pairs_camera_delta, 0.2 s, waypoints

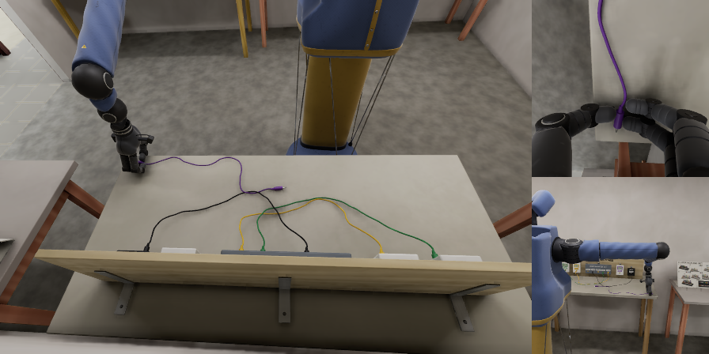R -481 -52 938, -9 56 82, -4 82 -57, 10, tips 0 -17 158, 15 17 157, -15 14 161. Camera 1570, -6 -56 -83

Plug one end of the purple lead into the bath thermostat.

position x=+0 y=+1 z=+6 rotation rx=+0.4 ry=-0.5 rz=+0.1 grip=-1 thumb thumb_x=+0 thumb_y=-2 thumb_z=+1 index index_x=+0 index_y=-2 index_z=+3 middle middle_x=+0 middle_y=-1 middle_z=+0
